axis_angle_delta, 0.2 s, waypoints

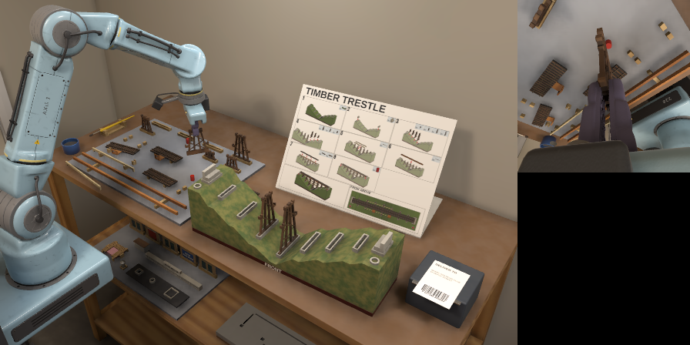R 532 -85 172, 1 0 -100, -56 -83 0, 5. Base. Camera -320 -1010 851, 64 53 -55, 63 -78 -2

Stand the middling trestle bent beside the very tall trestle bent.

position: 0.0 -0.2 0.0; rotation: 0.95 -0.05 -0.30 0.1; gripper: 0.0
base: 0.0 -3.0 0.0
